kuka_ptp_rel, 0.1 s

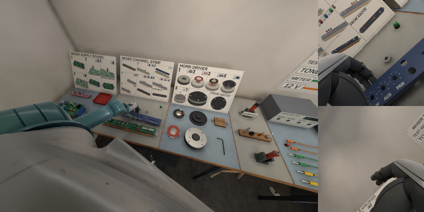R joints 9 44 20 106 121 -59 36, 439 -300 448, 0 100 10, 100 0 2, 96, tips 15 -12 123, 21 106 124, 4 106 125. L joints -21 44 3 111 18 -52 40, 352 429 31, 0 0 -100, -95 -31 0, 41, tips 15 -18 124, 24 -74 125, 7 -75 125. Torso joints 429. Base. Head 35 50. Camera 97 44 641, 53 37 -77, 57 -82 0

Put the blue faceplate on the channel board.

R: PTP_REL {A1 -0.05, A2 -0.01, A3 0.07, A4 0.03, A5 0.02, A6 -0.02, A7 -0.01}
L: PTP_REL {A1 -5.13, A2 0.13, A3 4.42, A4 5.98, A5 -0.57, A6 -2.10, A7 1.52}
L: GRIP(25.7)
L: SET_index({index_x -0.1, index_y 1.4, index_z -0.3})
